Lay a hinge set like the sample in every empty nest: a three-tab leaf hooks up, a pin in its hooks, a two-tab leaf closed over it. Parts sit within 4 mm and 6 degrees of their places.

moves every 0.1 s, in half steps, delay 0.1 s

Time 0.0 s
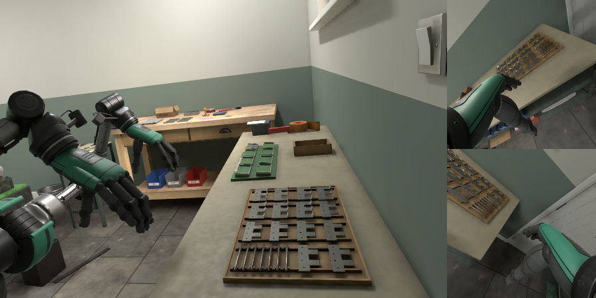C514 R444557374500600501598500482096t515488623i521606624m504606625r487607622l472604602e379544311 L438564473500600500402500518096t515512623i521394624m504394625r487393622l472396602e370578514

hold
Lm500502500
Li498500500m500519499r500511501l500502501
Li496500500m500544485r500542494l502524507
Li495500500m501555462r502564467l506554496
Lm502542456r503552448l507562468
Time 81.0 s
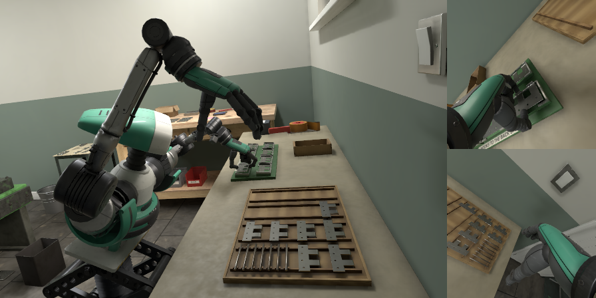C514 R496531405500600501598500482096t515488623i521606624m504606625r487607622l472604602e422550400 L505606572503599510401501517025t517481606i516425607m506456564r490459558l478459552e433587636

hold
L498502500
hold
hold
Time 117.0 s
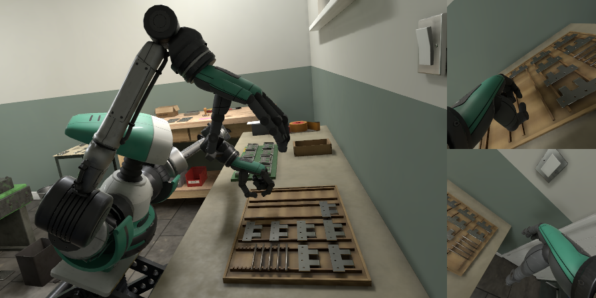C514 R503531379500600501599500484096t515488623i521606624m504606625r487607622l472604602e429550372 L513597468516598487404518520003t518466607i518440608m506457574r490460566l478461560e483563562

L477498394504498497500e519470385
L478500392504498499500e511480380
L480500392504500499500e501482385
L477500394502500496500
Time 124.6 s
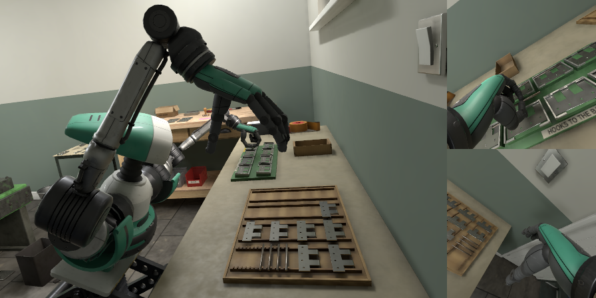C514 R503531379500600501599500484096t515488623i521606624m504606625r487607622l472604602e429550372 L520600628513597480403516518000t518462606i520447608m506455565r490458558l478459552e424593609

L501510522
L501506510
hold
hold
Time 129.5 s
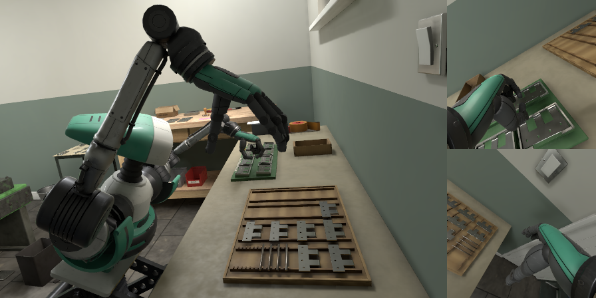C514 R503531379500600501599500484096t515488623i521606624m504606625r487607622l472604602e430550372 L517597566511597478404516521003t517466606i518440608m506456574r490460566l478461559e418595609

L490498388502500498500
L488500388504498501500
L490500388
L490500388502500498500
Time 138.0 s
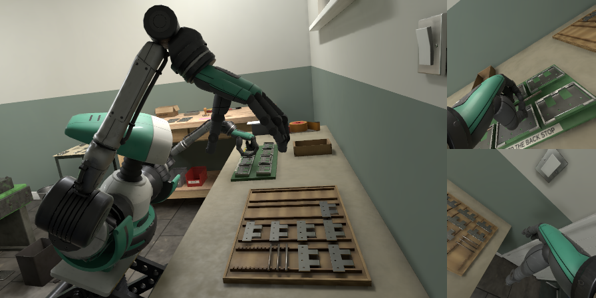C514 R503531379500600501599500484096t515488623i521606624m504606625r487607622l472604602e430550372 L514599592513597481403516518000t518462606i519447608m507455565r490458557l478458553e411597609

L502514547498500502500
L502512531
L502508516
hold
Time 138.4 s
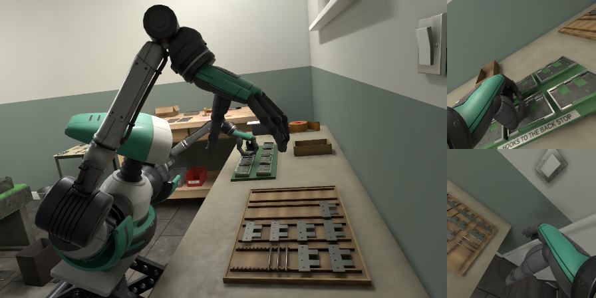C514 R503531379500600501599500484096t515488623i521606624m504606625r487607622l472604602e430550372 L514602601512597480403516518000t518462606i519447608m507455565r490458557l478458553e411597609

hold
hold
L496502501494504501500
L493506505487508504500
L493510505487508504500
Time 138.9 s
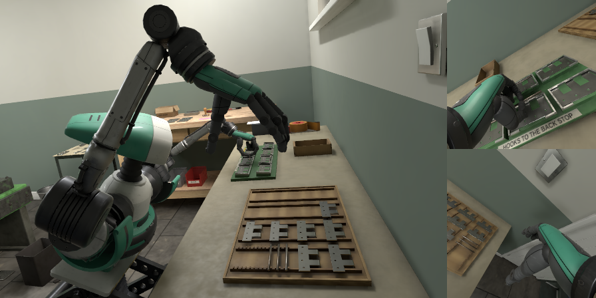C514 R503531379500600501599500484096t515488623i521606624m504606625r487607622l472604602e430550372 L514602601511597477403516520000t518462606i519447608m507455565r490458557l478458553e411597609

L496512503492506501500
L496512501
L498512500498500500500
L498512500
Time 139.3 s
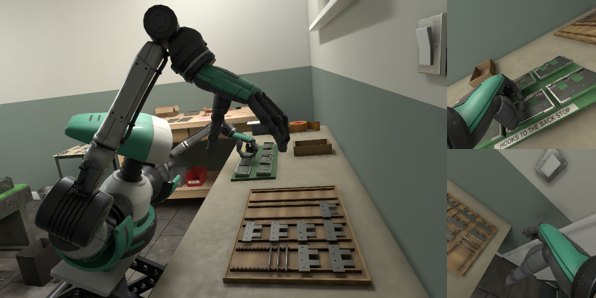C514 R503531379500600501599500484096t515488623i521606624m504606625r487607622l472604602e430550372 L513605601509595472404516522000t518462606i519447608m507455565r490458557l478458553e410597608

L500510500
hold
hold
hold
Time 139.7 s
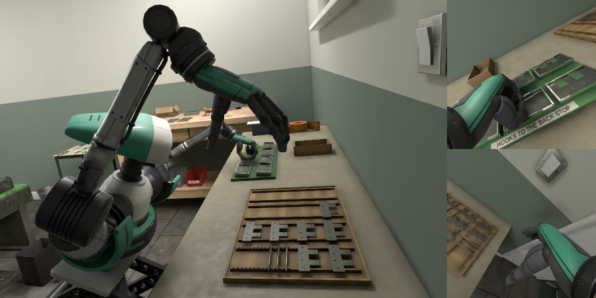C514 R503531379500600501599500484096t515488623i521606624m504606625r487607622l472604602e430550372 L513607601509595471404516522000t518462606i519447608m507455565r490458557l478458553e410598608

Lt500498498i500502499
Lt499500500i500501500
Lt500501500i500499500
Lt500502500i500498500
Lt501503500i500497500
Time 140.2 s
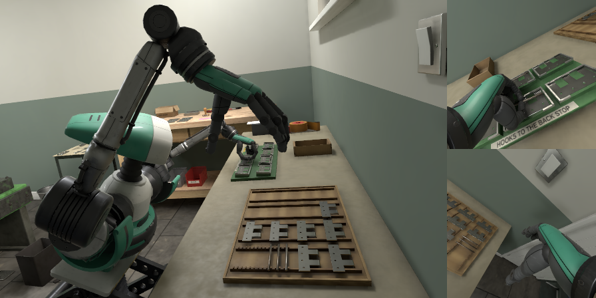C514 R503531379500600501599500484096t515488623i521606624m504606625r487607622l472604602e430550372 L513607601509595471404516522000t517463606i519447608m507455565r490458557l478458553e410598608

Lt500505500i499493500m500500502r500501502l500501501
Lt500503500m500501505r500501504
Lt500501500m500500506l501502503
Lt500499500m500500506l500501503
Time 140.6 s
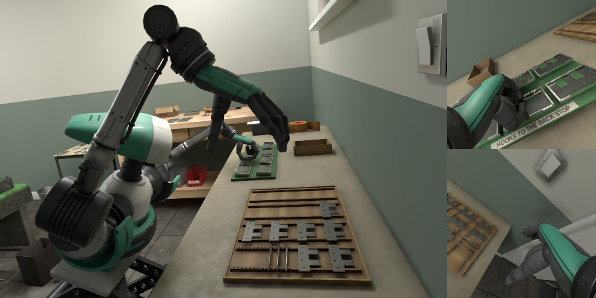C514 R503531379500600501599500484096t515488623i521606624m504606625r487607622l472604602e430550372 L513607601509595471404516522004t518467606i518441608m507456567r490459559l478459553e410598608

Lm500500502r500500502l500500502
L502500496m500500502r500500502l500500502
L507500493m499500502r500500502
L511500491r500500502l501500502
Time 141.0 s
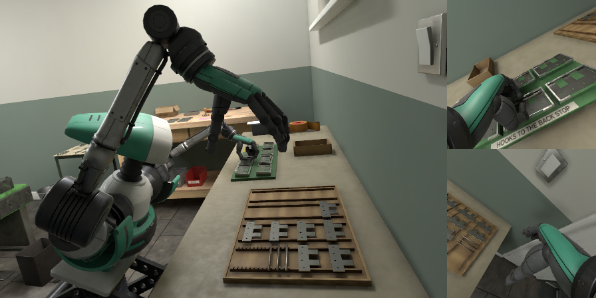C514 R503531379500600501599500484096t515488623i521606624m504606625r487607622l472604602e430550372 L513607601509595471404516522004t518466606i518440608m507456572r490459562l478460556e410598608

L511500493r500500502
L506500499m500501501r500500502l500500502
L502498500
L500494500r500501501l500501501
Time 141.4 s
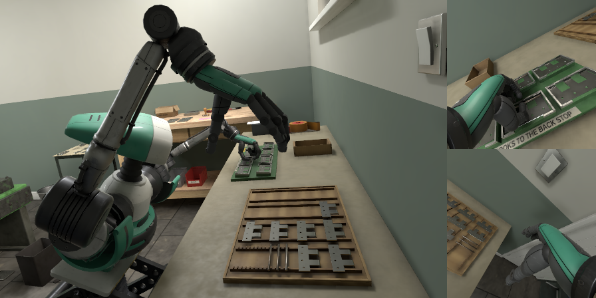C514 R503531379500600501599500484096t515488623i521606624m504606625r487607622l472604602e430550372 L515607600509595471404516522004t518466606i518439608m506456574r490459565l478460558e412597609

L500488500e508502501
L500478498e510500501
L499468494l501500500e514496500
L499462478e514496502
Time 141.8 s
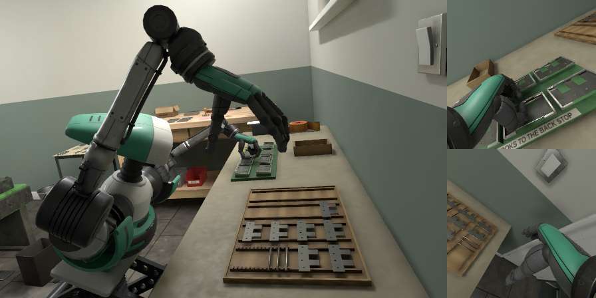C514 R503531379500600501599500484096t515488623i521606624m504606625r487607622l472604602e430550372 L515604600509595471404516522003t518466606i518440608m506457574r490460566l478461559e413597609

L498468455
L497476427
L496484405502500500500
L494494392
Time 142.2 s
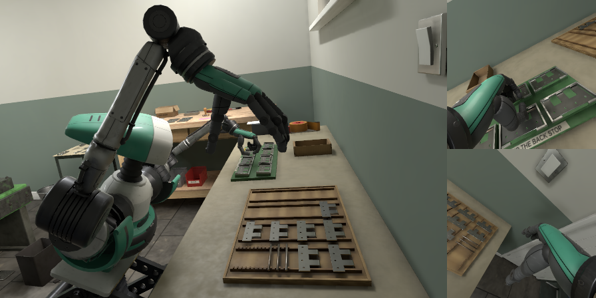C514 R503531379500600501599500484096t515488623i521606624m504606625r487607622l472604602e430550372 L515597588509595472404516522003t518466606i518440608m506457574r490460566l479461559e414596609

L494498388502500500500
L494500390502500498500e518494502
L494500390502500498500e526494501
L494498390502500498500e534488502
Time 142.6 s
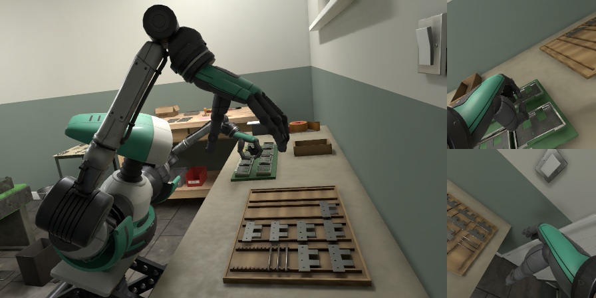C514 R503531379500600501599500484096t515488623i521606624m504606625r487607622l472604602e430550372 L514597568509596474404515522003t518466606i518440608m506457574r490460566l479461559e416595609

L494500390502500498500e544482500
L496500391502498498500
L496500391502498498500
L496500391504498499500
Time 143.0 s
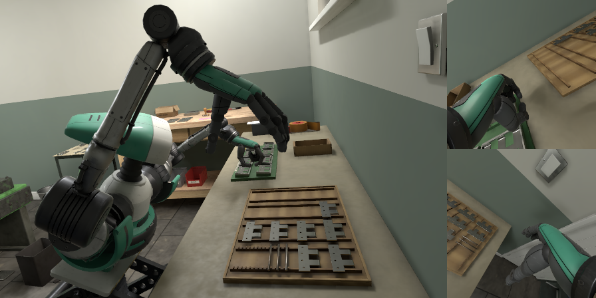C514 R503531379500600501599500484096t515488623i521606624m504606625r487607622l472604602e430550372 L514597544511597476404516521003t518466606i518440608m506457574r490460566l479461559e425591609

L494500390
L494500390504500499500
L494500390504498499500
L496500391504498497500e599458450
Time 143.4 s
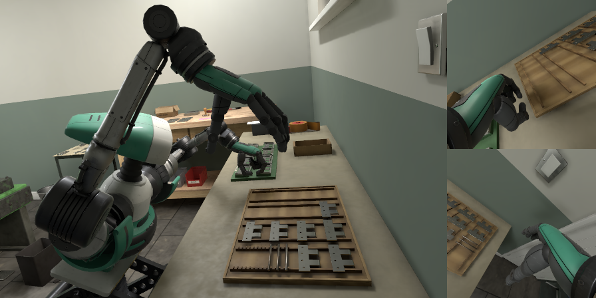C514 R503531379500600501599500484096t515488623i521606624m504606625r487607622l472604602e430550372 L514597521512597480404516521003t518466606i518440608m506457574r490460566l479461559e443584605

Re496498499 L496500391504498497500e595452438
L496498391e590450427
L494502390504498499500
L496498391504498499500
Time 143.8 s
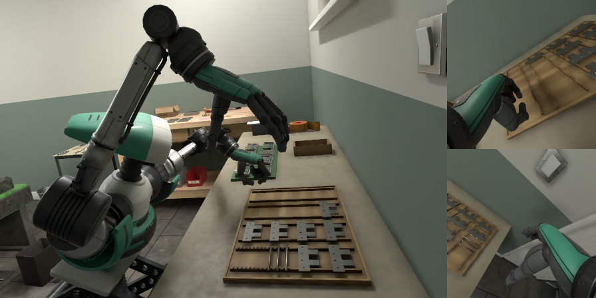C514 R503532379500600501599500484096t515488623i521606624m504606625r487607622l472604602e429550372 L513597495514598483404517520003t518466606i518440608m506457574r490460566l479461559e469572588

L496500391504498497500
L496500391504498497500e558460393
L494500390504500499500e545460389
L494498390504500497500
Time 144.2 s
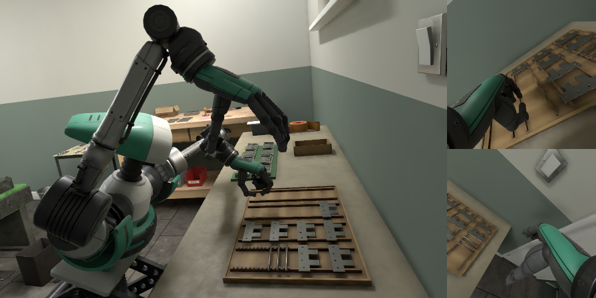C514 R503531379500600501599500484096t515488623i521606624m504606625r487607622l472604602e429549372 L513597471516598487403518519003t518466606i518440608m506457574r490460566l479461559e482564565

L496502391504498497500
L498498391
L496498391502498498500e507484384
L494498390504500499500e497484387
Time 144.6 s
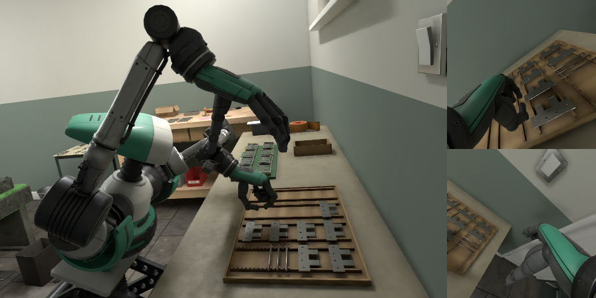C514 R503531379500600501599500484096t515488623i521606624m504606625r487607622l472604602e429550372 L513597448517598490403518519003t518466606i518440608m506457574r490460566l479461559e487560540

L496500391504500497500e489492384
L497504397e484500391
L498510409502498496500e480508403
L498516425e480508425
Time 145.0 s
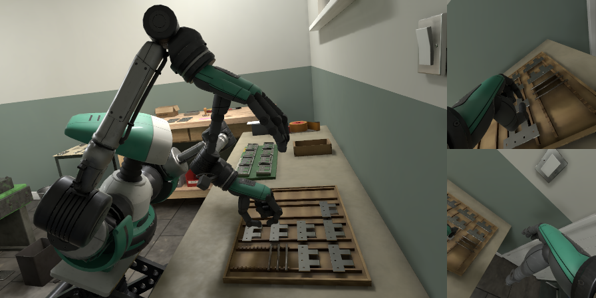C514 R503531378500600501599500484096t515488623i521606624m504606625r487607622l472604602e429550372 L512598428518598494404519519003t518466606i518440608m506457574r490460566l479461559e485559521

L497522443
L499518462500500498500
L499516476502500498500
L502510488
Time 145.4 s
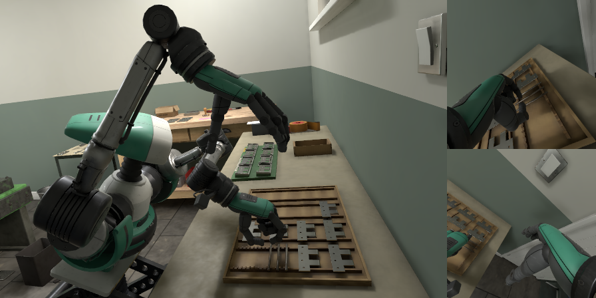C514 R503531379500600501599500484096t515488623i521606624m504606625r487607622l472604602e429550372 L512602414519598496404519518003t518466606i518440608m506457574r490460566l479461559e481562506

L501504496
hold
hold
L502510500
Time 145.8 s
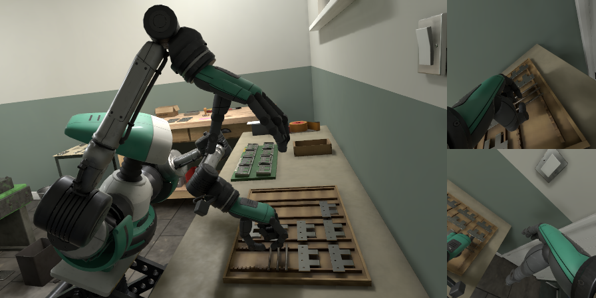C514 R503531379500600501599500484096t515488623i521606624m504606625r487607622l472604602e429550372 L512603413519598496404520518003t518466606i518440608m506457574r490460566l479461559e481562506

L504522501
L502524500
L500518500e506518497
L500510500e508522499
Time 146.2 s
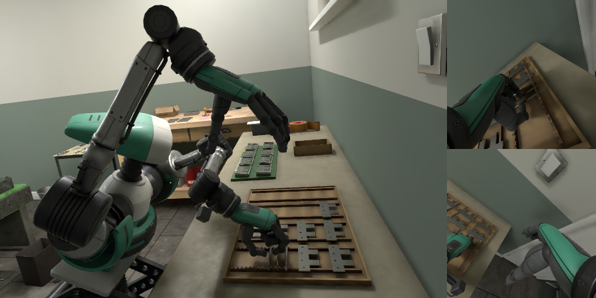C514 R503531379500600501599500484096t515488623i521606624m504606625r487607622l472604602e429550372 L512607413519598496404520518003t518466606i518440608m506457574r490460566l479461559e481564506

L500506500e506518499
L500502500
hold
hold
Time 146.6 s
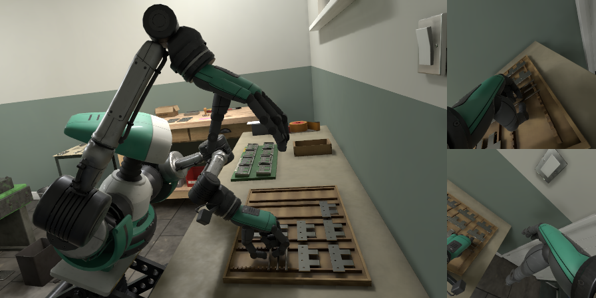C514 R503531379500600501599500484096t515488623i521606624m504606625r487607622l472604602e429549372 L512608413519598496404520518003t518466606i518440608m506457574r490460566l479461559e482567506

hold
Lt500499500i500502500
Lt500496500i501505500
hold
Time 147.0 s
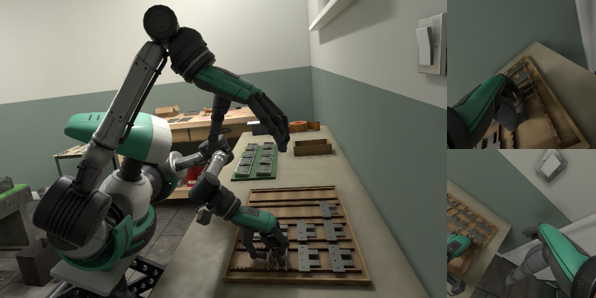C514 R503531379500600501599500484096t515488623i521606624m504606625r487607622l472604602e429550372 L512608413519598496404520518001t518465606i518442608m506457574r490460566l479461559e482567506

Li501505500
Lt500498500i500505500
Lt500498500
Lt500498500i500499500
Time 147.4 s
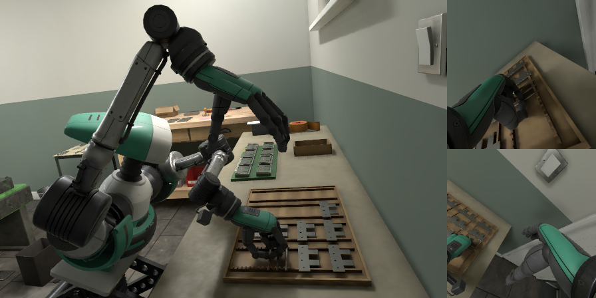C514 R503531379500600501599500484096t515488623i521606624m504606625r487607622l472604602e429549372 L513608413519598496404520518000t518462606i519446608m506457574r490460566l479461559e482567506

Lt500500499i500502499
Lt500498498i501504497m500499498r500499498l500500498
Li501505497m500500497r500500497
Lt500497499m500500497l501500497
